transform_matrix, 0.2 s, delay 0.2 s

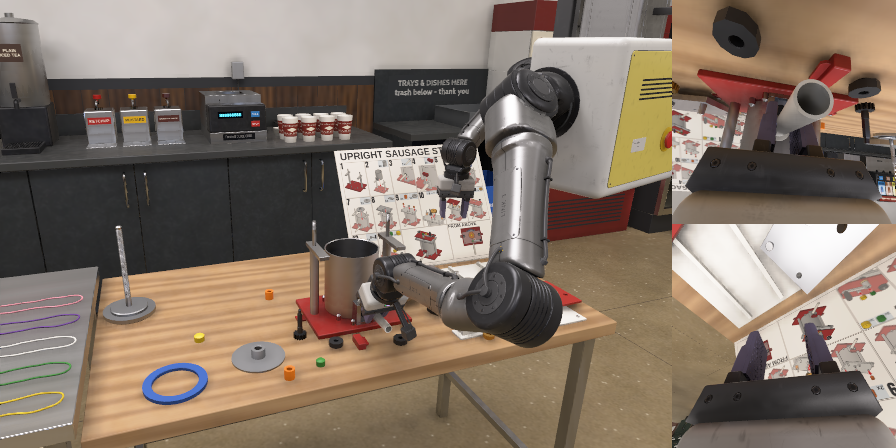R 411 -50 188, 1 0 -100, 61 79 1, 48. L 263 363 64, 56 -15 -82, 26 97 0, 18. Base. Camera -524 1037 631, 77 -55 -33, -58 -81 1
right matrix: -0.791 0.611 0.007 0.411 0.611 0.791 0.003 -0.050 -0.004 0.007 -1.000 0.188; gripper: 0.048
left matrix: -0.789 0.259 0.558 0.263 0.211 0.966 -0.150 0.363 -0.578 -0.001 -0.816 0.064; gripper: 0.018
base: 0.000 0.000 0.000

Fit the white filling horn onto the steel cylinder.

left matrix: -0.788 0.259 0.558 0.261 0.211 0.966 -0.151 0.363 -0.578 -0.001 -0.816 0.042; gripper: 0.009
